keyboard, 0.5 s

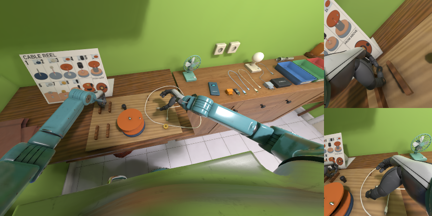R 3 459 355, -76 65 4, 5 0 100, 76, tips 15 1 124, 24 92 125, 6 92 125. L -382 576 434, 0 100 2, 19 2 -98, 10, tips 18 -29 107, 18 -63 108, 6 -45 65. Base. Camera 1414, 0 83 56, 100 0 0

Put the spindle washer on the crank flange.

L> d52 r37 s39 e9 x10
